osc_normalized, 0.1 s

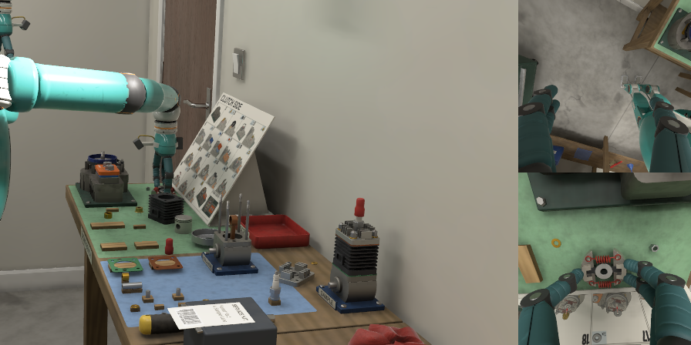R 579 -19 31, 2 1 -100, 35 94 2, 56, tips 0 -39 145, 12 35 146, -12 35 147. L 309 407 303, 0 0 -100, 0 -100 0, 126, tips 0 75 145, 12 -74 147, -12 -74 147. Base. Camera -516 -1712 544, 63 75 -22, 77 -63 6

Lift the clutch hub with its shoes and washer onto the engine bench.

[0.002, -0.001, -0.004, 0.000, 0.000, 0.000, 0.34, 0.000, 0.000, 0.000, 0.000, 0.000, 0.000, 0.000, 0.000, 0.000, 0.000, 0.000, 0.000, 0.000, 0.000, 0.000, -1.00, 0.000, 0.000, 0.000, 0.000, 0.000, 0.000, 0.000, 0.000, 0.000, 0.000, 0.000, 0.000]
